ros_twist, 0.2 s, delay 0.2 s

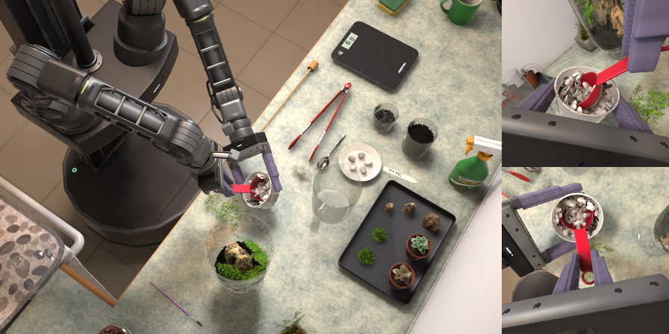R 586 -138 1037, 27 17 -95, 64 -77 4, 21. L 653 -88 994, 77 -55 -32, -61 -49 -62, 87. Camera 959 -575 2375, -24 35 -91, 83 56 -1

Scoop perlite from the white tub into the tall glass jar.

right_twist: {linear: {x: -0.010, y: -0.005, z: -0.045}, angular: {x: 0.38, y: -0.43, z: 0.00}}
right_gripper: {position: 0.000}
left_twist: {linear: {x: 0.000, y: -0.001, z: -0.002}, angular: {x: 0.00, y: 0.00, z: 0.00}}
left_gripper: {position: 0.078}
